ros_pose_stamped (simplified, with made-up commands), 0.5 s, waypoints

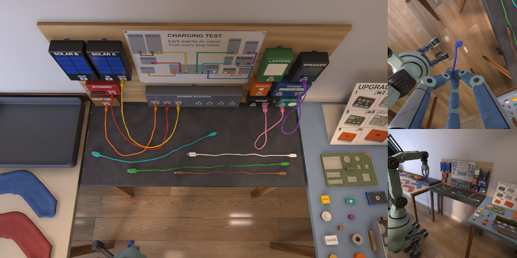R 328 4 1061, 1 1 -100, 51 -86 0, 0, tips 0 -6 149, 8 4 148, -2 7 145. Base. Camera 424 -136 1877, 35 3 -94, 9 -100 1
pose: {position: {x: 0.3278, y: 0.0041, z: 1.0611}, orientation: {x: -0.965, y: -0.264, z: -0.004, w: 0.003}}
gripper: {position: 0.0000}
thumb: {thumb_x: 0.0000, thumb_y: -0.0064, thumb_z: 0.1485}
index: {index_x: 0.0078, index_y: 0.0042, index_z: 0.1480}
middle: {middle_x: -0.0020, middle_y: 0.0066, middle_z: 0.1449}
base: {forward: 0.0000, left: 0.0000, turn_left: 0.000}

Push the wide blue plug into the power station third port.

pose: {position: {x: 0.3282, y: 0.0040, z: 1.0606}, orientation: {x: -0.964, y: -0.265, z: -0.002, w: 0.003}}
gripper: {position: 0.0146}
thumb: {thumb_x: 0.0000, thumb_y: 0.0138, thumb_z: 0.1367}
index: {index_x: -0.0150, index_y: -0.0088, index_z: 0.1317}
middle: {middle_x: 0.0128, middle_y: -0.0078, middle_z: 0.1328}
base: {forward: 0.0002, left: -0.0001, turn_left: 0.000}
